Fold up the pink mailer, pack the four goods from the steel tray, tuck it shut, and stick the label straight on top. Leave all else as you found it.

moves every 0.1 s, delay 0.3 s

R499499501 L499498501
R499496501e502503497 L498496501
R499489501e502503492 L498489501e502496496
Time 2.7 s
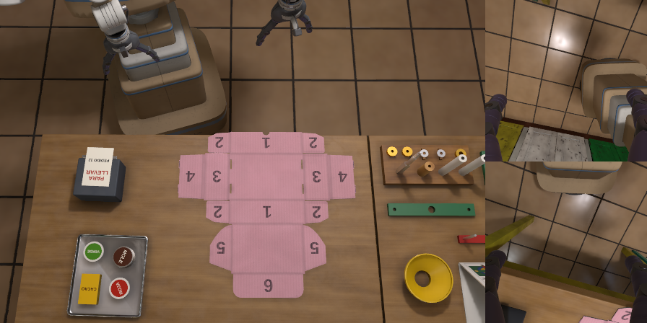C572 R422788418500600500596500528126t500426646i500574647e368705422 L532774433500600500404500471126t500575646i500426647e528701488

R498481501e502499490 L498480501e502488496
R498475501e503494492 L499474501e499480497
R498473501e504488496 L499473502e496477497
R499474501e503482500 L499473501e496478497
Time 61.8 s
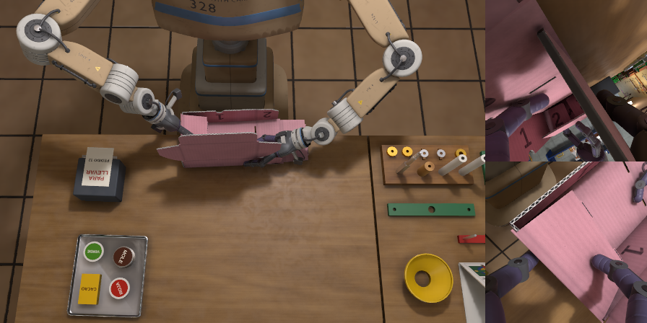C572 R462807372539592499574467442055t500463646i500534646e389723396 L508817360414549489484453413051t500541646i500474644e603751401

R502509498489484512500t500508499i500495500 L503512500
R502510498488481512500t500507499i500495500
R501511498489480511500
R500511498490478510500t500506499i500494499
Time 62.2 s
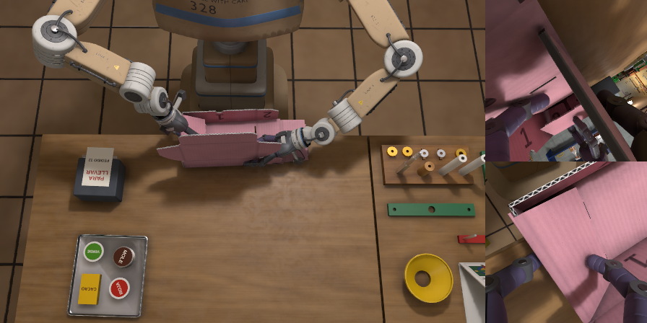C572 R462809370526596495587474459045t500468646i500530645e397720393 L508817360414550489484453413051t500542646i500475644e604752401

R498511498492477508500t500506499
R497509499495482508500i500495500
R496508500497489508500t500506500i500494500
R495507499498495508500t500505499i500492499
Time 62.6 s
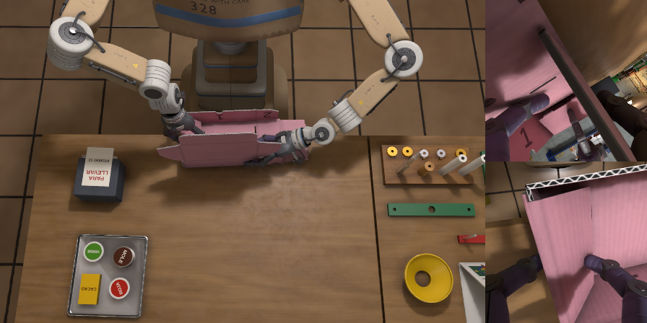C572 R462814368515598485598484491036t500473645i500526645e406718390 L508817360414549489484453413051t500542646i500474644e604752401

R494506499499499509500t500506499i500490498
R495504500t500507499i500490498
R496502500500500503500t500506499i500489498
R496502500500500502500t500506498i500488497
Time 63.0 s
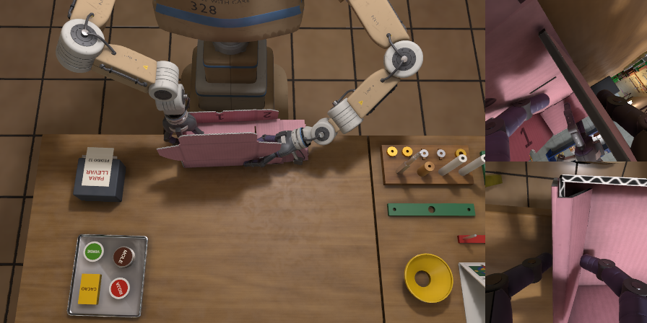C572 R460817367504598483600497506024t500480644i500521645e414718389 L508817360414549489484453413051t500542646i500474644e604752401

R496503500t500506498i500486496
Rt500506498i500485496
Rt500507498i500484496
Rt500508497i500483495
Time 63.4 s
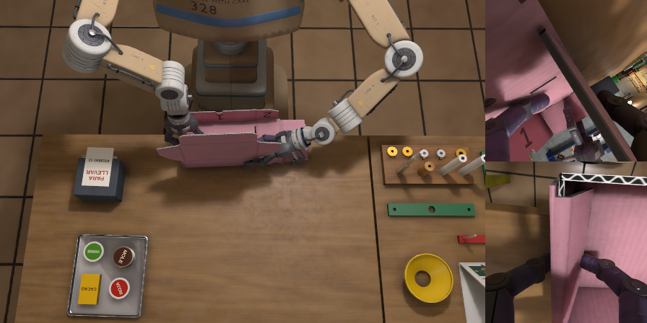C572 R460817367502598483600499506022t500482644i500521644e415718389 L508817360414549489484453413051t500542646i500474644e604752401

Rt500509497i500482495
Rt500509496i500481494
Rt500510496i500480493
Rt500511496i500479493
Rt500511495i500478492
Rt500512495i500476492
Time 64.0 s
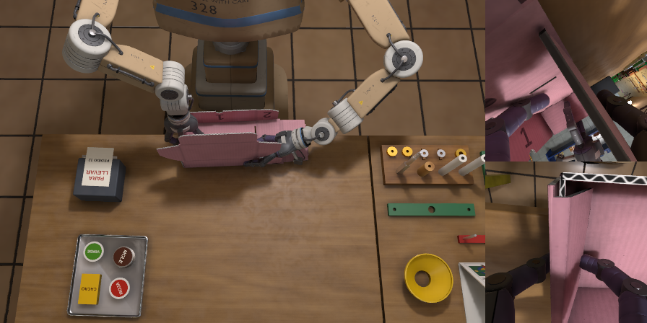C572 R460817367502598483600499506020t500484644i500520644e415718389 L508817360414549489484453413051t500542646i500474644e604752401

hold
Rt500514494i500474490
hold
Rt500515493i500472489
hold
Rt500517492i500470487
hold
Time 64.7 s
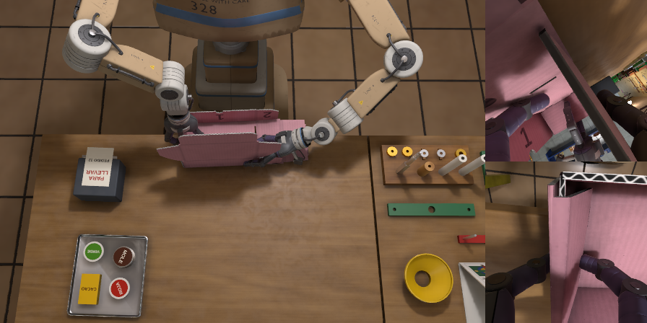C572 R460817367502598483600499506020t500484644i500520644e415718389 L508817360414549489484453413051t500542646i500474644e604752401

Rt500518491i500469486
Rt500519491i500468485
hold
Rt500520490i500467484
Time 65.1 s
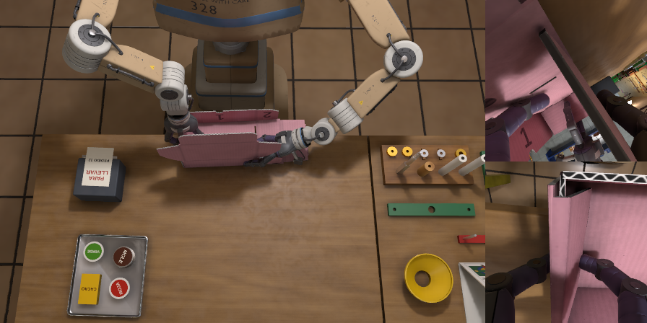C572 R460817367502598483600499506019t500484644i500519644e415718389 L508817360414549489484453413051t500542646i500474644e604752401

Rt500523489i500467484
Rt500523489
Rt500522489i500475487
R501500501
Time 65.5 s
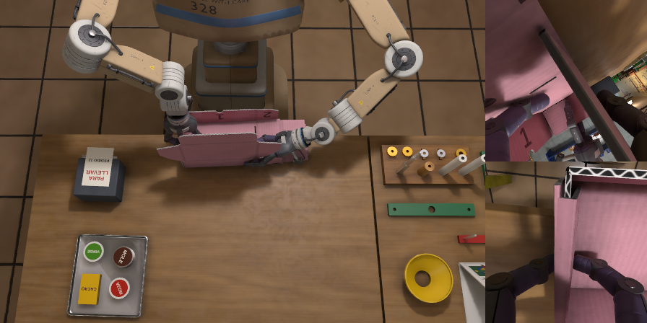C572 R459818367501598483600500505003t500489642i500508641e415718389 L508817360414549489484453413051t500542646i500474644e604752401

Rt500522488i500473485
L503511500497499499500
L505509498503493499500t500498500
L508505496510487500500i500486503
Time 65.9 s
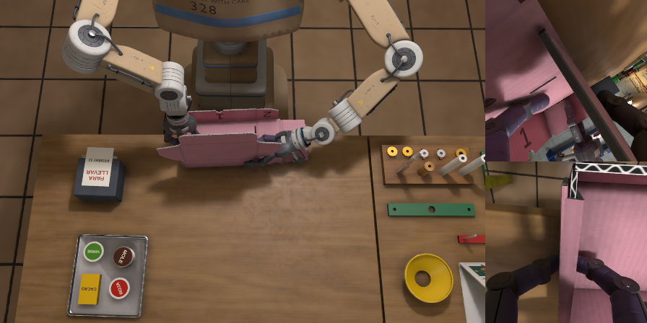C572 R459818367501598483600500505003t500489642i500509642e415718389 L508817360414549489484453413051t500542646i500474644e604752401

L511502495515484501500t500499500i500487502
L514499495516486502500i500488501
L516496496514489503500i500489501
L519493496511492502500
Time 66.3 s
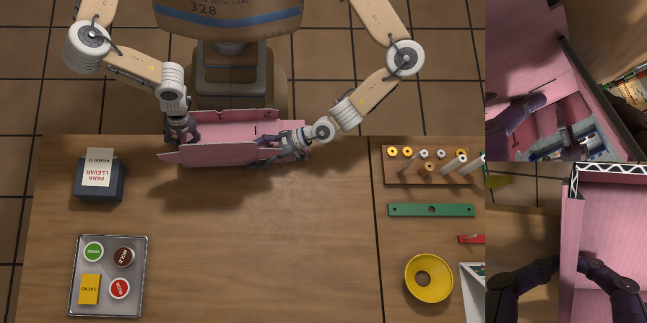C572 R459818367501598483600500505003t500490642i500509642e415718389 L510818358416551483499467406056t500540646i500468646e606753403

L528488500509496499500i500499500
L535482505507500497500
L537473512507501496500
L532468521508500496500i500501500e522471518
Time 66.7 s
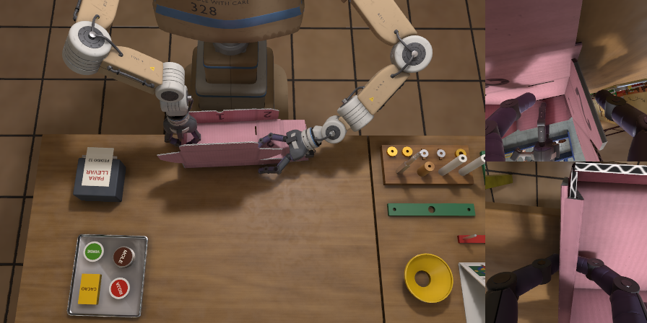C572 R459818367501598483600500505003t500490642i500509642e415718389 L519815356417553482511485402066t500540646i500458647e611750407

L514473533506501497500
L494481541503504497500
Rt500519490i500476488 L476489539502505498500
Rt500522488i500473485 L462493530501504498500
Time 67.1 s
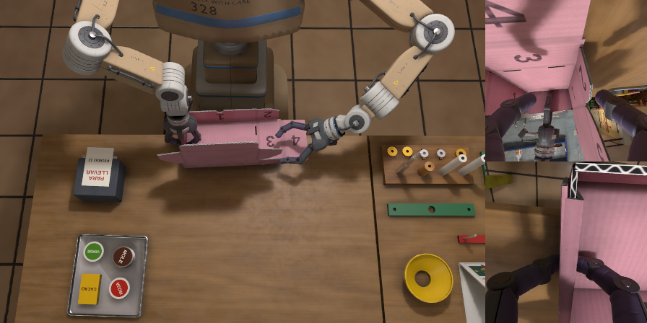C572 R459818367501598483600500505003t500490643i500509642e416718389 L532804365419558488511494401064t500540646i500459647e621739415

L450496517
L440496506500501499500e466504463
L434496500e454504458
L430496498500500499500e445505459
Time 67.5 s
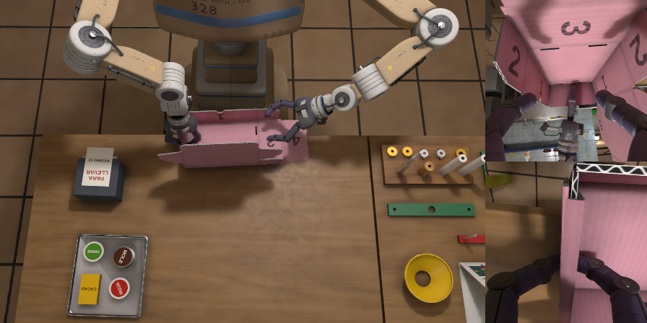C572 R459818367501598482600500505003t500490643i500509642e415718389 L520801377421561493506495400064t500540646i500460647e620739414

L433497498e444506466
L440498498e446504474
L452500499e456505483
L462501498
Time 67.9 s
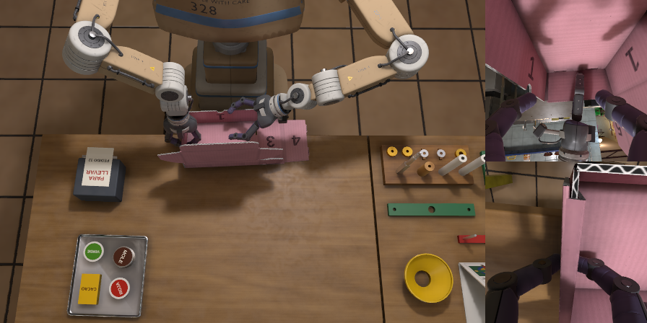C572 R459818367501598483600500506002t500490643i500509642e416718389 L488800377422562494505496400064t500540646i500460647e595742394

L470502497
L473503498
L477503498
L483502498
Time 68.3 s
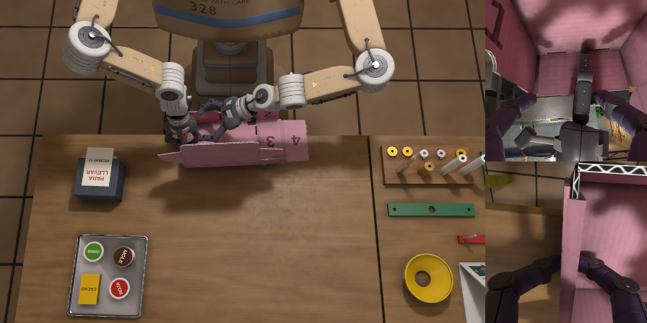C572 R459818367501598482600500506002t500490643i500509642e416718389 L472800376422562494505496400064t500540646i500460647e582743389

L491501499
hold
hold
L498498499502499501500i500501500
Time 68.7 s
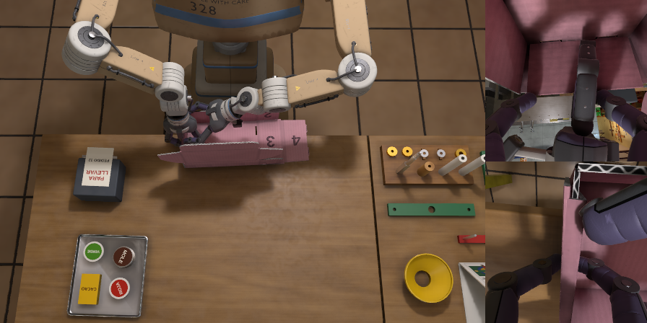C572 R459818367501598482600500505002t500490643i500509642e416718389 L462802374421562494505496400065t500540646i500459647e571745387

L496496497503499502500
L497498498502499502500
L499503500
R500502502 L500506501
